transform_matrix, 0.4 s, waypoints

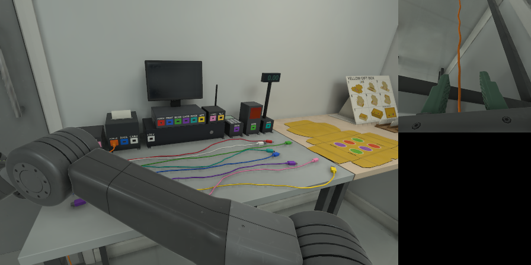R 579 540 772, 27 -42 -86, 83 55 -1, 40. Base. Camera -60 242 1195, 87 -31 -39, -32 -95 3
matrix: -0.479 0.834 0.275 0.579 0.718 0.552 -0.423 0.540 -0.505 -0.005 -0.863 0.772; gripper: 0.040
base: 0.000 0.000 0.000

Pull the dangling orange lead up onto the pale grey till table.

matrix: -0.464 0.833 0.300 0.582 0.698 0.553 -0.455 0.524 -0.545 -0.002 -0.838 0.684
